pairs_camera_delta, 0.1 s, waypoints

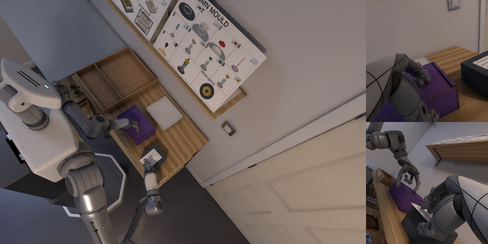R -217 277 1301, -25 -37 89, 1 -93 -38, 28, tips 15 29 134, 26 73 135, 7 73 135, -11 43 71. L -319 70 1364, 24 55 80, -81 57 -15, 61, tips 12 -12 134, 26 -88 135, 7 -89 134, -11 -44 68. Base. Camera 1400, 19 -40 -90

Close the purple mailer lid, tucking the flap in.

R: position x=+5 y=-4 z=+2 rotation rx=-0.2 ry=-0.2 rz=+0.2 grip=+1 thumb thumb_x=+0 thumb_y=+0 thumb_z=+0 index index_x=+0 index_y=+0 index_z=+0 middle middle_x=+0 middle_y=+0 middle_z=+0 ring ring_x=+0 ring_y=+0 ring_z=+0 | L: position x=+2 y=-4 z=-7 rotation rx=+0.3 ry=-0.2 rz=+0.2 grip=+1 thumb thumb_x=+0 thumb_y=+0 thumb_z=+0 index index_x=+0 index_y=-1 index_z=+0 middle middle_x=-1 middle_y=-4 middle_z=+1 ring ring_x=+0 ring_y=+0 ring_z=+2 | base forward=+0 left=+0 turn_left=+0.0
